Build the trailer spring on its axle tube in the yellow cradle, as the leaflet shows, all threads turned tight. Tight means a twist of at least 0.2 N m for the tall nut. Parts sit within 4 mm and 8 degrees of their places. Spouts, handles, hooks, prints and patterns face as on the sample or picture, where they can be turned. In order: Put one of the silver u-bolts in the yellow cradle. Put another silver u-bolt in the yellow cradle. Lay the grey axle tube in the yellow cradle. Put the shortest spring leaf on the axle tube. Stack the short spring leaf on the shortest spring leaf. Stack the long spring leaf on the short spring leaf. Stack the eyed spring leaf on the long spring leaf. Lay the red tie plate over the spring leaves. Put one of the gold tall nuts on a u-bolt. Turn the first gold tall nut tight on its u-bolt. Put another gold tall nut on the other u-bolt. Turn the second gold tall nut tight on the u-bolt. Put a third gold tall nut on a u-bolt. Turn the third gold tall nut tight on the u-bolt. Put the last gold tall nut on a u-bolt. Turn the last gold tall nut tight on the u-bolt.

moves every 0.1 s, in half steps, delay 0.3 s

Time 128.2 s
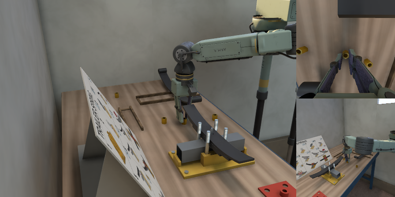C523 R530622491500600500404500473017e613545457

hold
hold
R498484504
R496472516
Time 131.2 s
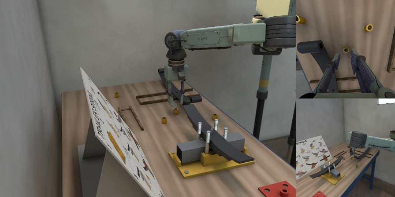C523 R525614516499600500401499489031e597540461

R505490541500582500500
R506492544500584500500
R505494545500586500500
R506496544500584500500
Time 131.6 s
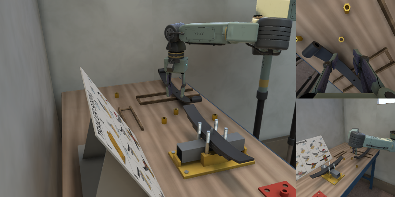C523 R526610524500600500412500547047e592542463

R504496543500584500500
R504498543500584500500
R505500545500584500500e464522513
R506500544500584500500e463524515
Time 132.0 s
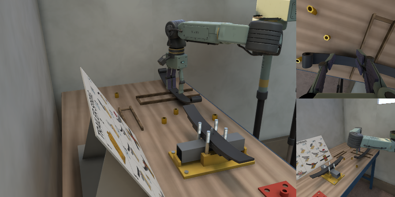C523 R527608534500600500457500590059e586545465

R506500544500584500500
R504502543500582500500
R505502545500584500500
R506504544501582498500
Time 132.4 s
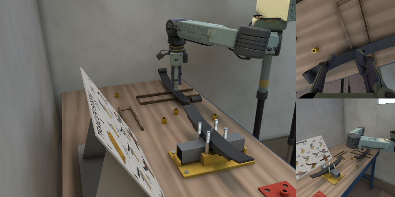C523 R528608543500600500519500598059e578549468

R505504539500576500500
R503504534500568500500
R503504529500556500500
R502504522500540500500
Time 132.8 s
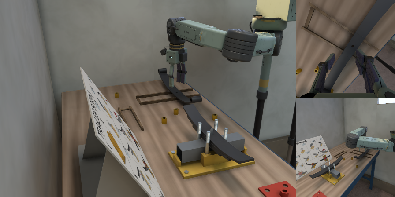C523 R529608553500600500573500568059e570552472

R502504512500522500500
R500502504500512500500
hold
hold
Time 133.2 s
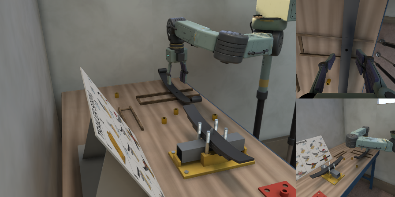C523 R530609559500600500595500533059e565554476

R500508500502500501500
R502520501
R502536501e500526496
R502548501
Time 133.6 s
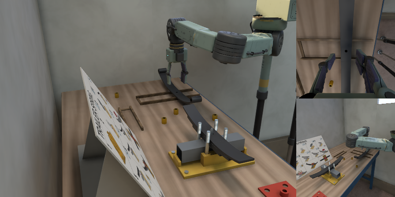C523 R530610560500600499596500527059e564554476

R502546501
R500534500
R500520500
R500510500
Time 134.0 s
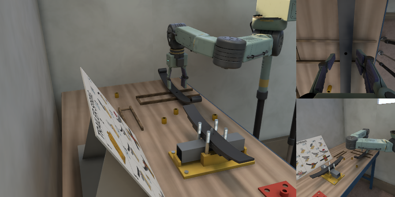C523 R530617560500600500596500527059e564559476

hold
hold
hold
R500500500500502500472
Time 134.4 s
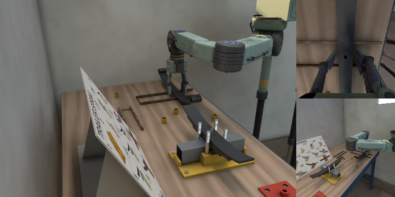C523 R530622560500600500596500527059e564561476

hold
hold
hold
hold
hold
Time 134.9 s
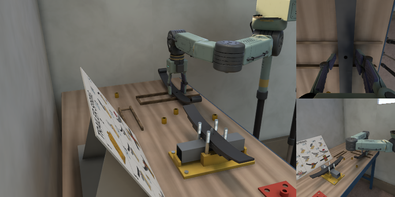C523 R530622560500600500596500526051e564561476

hold
hold
hold
hold
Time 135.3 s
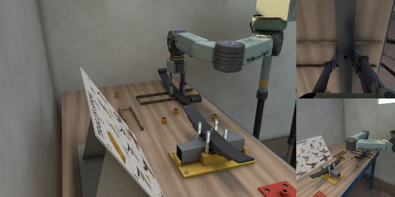C523 R530622560500600500596500527041e564561476

hold
hold
R501490498
R501480498
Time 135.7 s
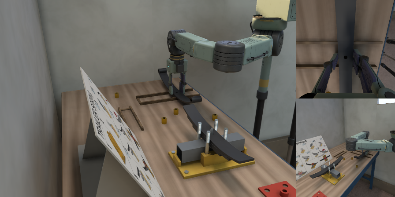C523 R530622560500600500596500526041e564561476

R500458494
R502436486
R504418465
R506418440
R507430421500498500500
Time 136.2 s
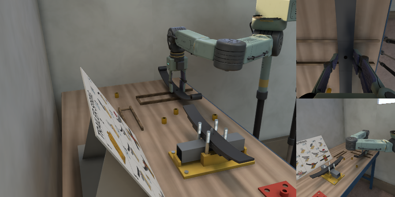C523 R530617559500600500596500526041e565560475

R509444411
R509454404
R510460402e589470463
R512464399e591470468
